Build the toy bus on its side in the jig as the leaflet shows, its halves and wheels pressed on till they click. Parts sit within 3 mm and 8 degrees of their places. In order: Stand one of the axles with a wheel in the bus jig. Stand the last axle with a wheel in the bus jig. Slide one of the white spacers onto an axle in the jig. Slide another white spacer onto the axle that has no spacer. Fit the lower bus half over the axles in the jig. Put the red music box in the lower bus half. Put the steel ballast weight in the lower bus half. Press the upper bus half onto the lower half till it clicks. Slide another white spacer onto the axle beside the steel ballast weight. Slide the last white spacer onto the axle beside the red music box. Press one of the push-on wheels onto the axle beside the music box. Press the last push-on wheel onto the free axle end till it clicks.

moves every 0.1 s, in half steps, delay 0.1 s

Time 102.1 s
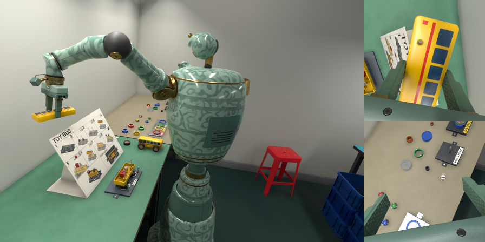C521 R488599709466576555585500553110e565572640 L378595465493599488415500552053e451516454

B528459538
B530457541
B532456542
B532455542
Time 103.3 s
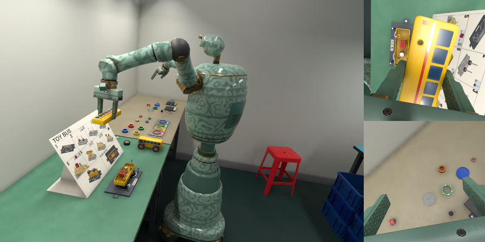C521 R449599742449576540562500579110e545572702 L430594474497599486402500519053e501516489

B512482517
B509487512
B505492507
L500500498
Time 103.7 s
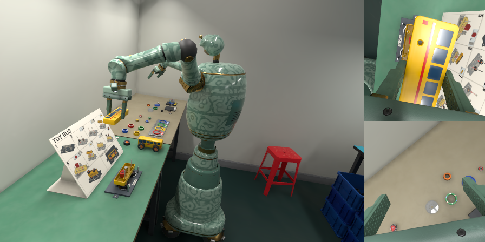C521 R443599745447576537558500582110e541572708 L437594477498599486401500514053e506516494

hold
hold
hold
hold
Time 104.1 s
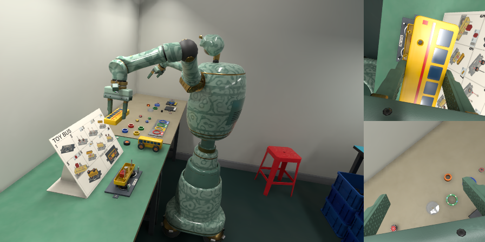C521 R442599745447576537558500582110e541572708 L437595476498599486401500514053e506516494

hold
hold
hold
L502518500
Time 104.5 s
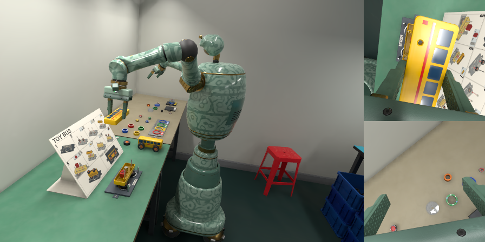C521 R442599745447576537558500582110e541572708 L437595477498599486401500514053e506516494

L502538500
L500556498
L500572496500498500500
L502584496
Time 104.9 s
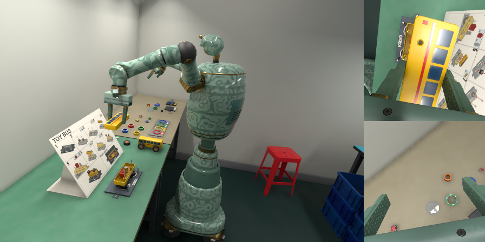C521 R443599745447576537558500582110e541572708 L437605476498599487401500514053e503521491

L504590498
L502590498
L502592498500498500500
L502592498
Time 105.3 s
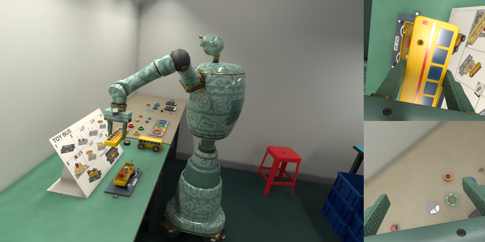C521 R443599745447576537558500582110e541572708 L438625476499599487401501513053e496530488

L502586498
L502576498
L502564498
L502546498
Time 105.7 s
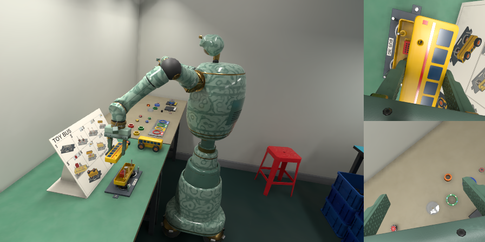C521 R442599745447576537558500582110e541572708 L438644475499599487401501512053e489539487

L502528498
L500512500
L502502500500498500500
hold
